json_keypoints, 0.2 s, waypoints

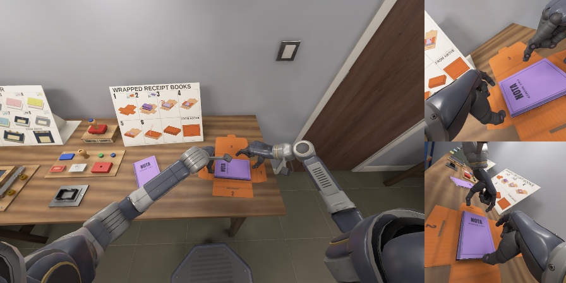R 481 -186 59, 12 37 -92, 52 77 37, 53, tips 15 0 125, 15 93 125, 6 43 74, -10 40 66, -21 38 60. L 485 -35 42, -2 -17 -99, -99 14 0, 44, tips 14 -6 121, 15 -88 123, 6 -44 75, -10 -40 66, -21 -39 59. Base. Head -4 50. Camera 110 -7 651, 64 -4 -77, -7 -100 0
{"right": {"points": [467.2, -230.3, 169.4, 462.0, -214.2, 45.1, 500.3, -158.0, 72.3], "thumb": [14.9, 0.0, 124.7], "index": [14.8, 93.0, 125.4], "middle": [6.0, 43.5, 74.2], "ring": [-9.9, 40.0, 66.5], "little": [-21.4, 38.5, 60.1]}, "left": {"points": [487.6, -14.2, 160.0, 453.1, -30.2, 41.7, 516.8, -39.1, 41.8], "thumb": [13.9, -6.4, 121.3], "index": [15.4, -87.8, 122.7], "middle": [6.1, -43.6, 74.5], "ring": [-9.9, -40.3, 65.9], "little": [-21.2, -39.5, 59.3]}, "base": [0.0, 0.0, 0.000], "head": [-0.071, 0.872]}

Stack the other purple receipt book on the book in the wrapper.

{"right": {"points": [465.8, -223.0, 170.6, 459.0, -209.2, 45.1, 500.5, -148.2, 74.7], "thumb": [14.9, -7.0, 124.7], "index": [14.8, 101.0, 125.4], "middle": [5.8, 43.8, 74.1], "ring": [-9.9, 40.1, 66.3], "little": [-21.1, 38.6, 60.3]}, "left": {"points": [489.4, -9.2, 159.4, 456.2, -24.8, 41.2, 516.4, -34.2, 41.2], "thumb": [14.9, -9.4, 117.3], "index": [15.4, -81.8, 112.7], "middle": [6.1, -44.1, 74.3], "ring": [-9.9, -40.5, 65.8], "little": [-21.0, -39.5, 59.2]}}
